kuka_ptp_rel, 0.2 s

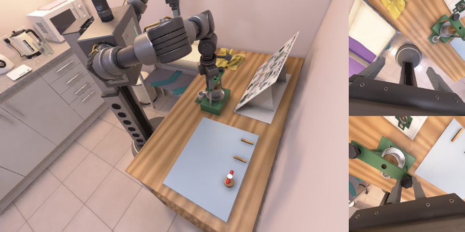R joints 113 26 -113 108 -72 16 153, 505 -194 205, 0 0 -100, 29 -96 0, 28. L joints 133 21 -86 121 -84 45 -166, 367 121 413, 0 0 -100, 0 -100 0, 110. Torso joints 715. Camera 484 -844 766, -19 63 -76, 98 7 -19

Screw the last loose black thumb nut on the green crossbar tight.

R: PTP_REL {A1 -0.01, A2 -0.03, A3 0.02, A4 0.00, A5 -0.03, A6 -0.01, A7 0.13}
R: GRIP(43.5)
